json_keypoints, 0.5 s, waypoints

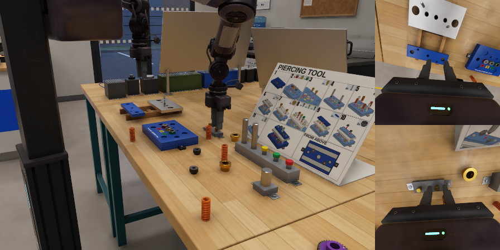R 481 -104 40, 0 0 -100, -17 -98 0, 27. L 368 271 192, 0 0 -100, 0 -100 0, 32. Base. Camera -219 -888 403, 55 77 -33, 81 -58 -1
{"right": {"points": [481.0, -104.4, 160.2, 485.5, -81.2, 40.3, 477.4, -127.2, 40.2]}, "left": {"points": [367.7, 271.3, 312.1, 368.1, 244.9, 192.2, 367.8, 296.6, 191.9]}, "base": [0.0, 0.0, 0.000]}

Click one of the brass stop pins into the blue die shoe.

{"right": {"points": [481.6, -103.8, 153.0, 482.8, -94.1, 33.0, 479.5, -113.9, 33.1]}, "left": {"points": [368.4, 271.8, 312.0, 368.4, 245.2, 192.2, 367.8, 296.9, 191.8]}, "base": [0.3, 0.1, 0.000]}
